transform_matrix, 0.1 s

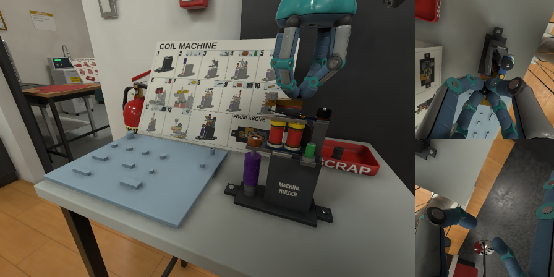R 404 -240 244, 0 -1 -100, -34 -94 1, 30, tips 0 -21 111, 94 0 111, 0 22 111, -93 0 111. L 456 17 185, -1 -1 -100, -54 -84 1, 9, tips 0 11 123, 11 0 121, 0 -12 122, -11 0 122. Base. Head 22 24. Camera 163 34 229, 85 34 -41, 37 -93 0
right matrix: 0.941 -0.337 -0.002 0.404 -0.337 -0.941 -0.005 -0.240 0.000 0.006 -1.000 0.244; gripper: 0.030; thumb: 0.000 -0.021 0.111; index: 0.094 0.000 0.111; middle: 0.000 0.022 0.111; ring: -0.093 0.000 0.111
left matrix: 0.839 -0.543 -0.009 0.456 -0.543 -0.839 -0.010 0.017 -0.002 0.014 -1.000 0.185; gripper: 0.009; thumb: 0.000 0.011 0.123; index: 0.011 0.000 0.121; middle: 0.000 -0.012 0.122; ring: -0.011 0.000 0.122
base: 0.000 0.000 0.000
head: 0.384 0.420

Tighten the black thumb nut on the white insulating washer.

right matrix: 0.941 -0.337 -0.002 0.403 -0.337 -0.941 -0.006 -0.240 0.000 0.006 -1.000 0.244; thumb: 0.000 -0.022 0.111; index: 0.097 0.000 0.108; ring: -0.097 0.000 0.108
left matrix: 0.501 -0.865 -0.005 0.456 -0.865 -0.501 -0.004 0.018 0.001 0.007 -1.000 0.187; gripper: 0.000; thumb: 0.000 -0.005 0.113; index: -0.007 0.000 0.110; middle: 0.000 0.008 0.109; ring: 0.008 0.000 0.109
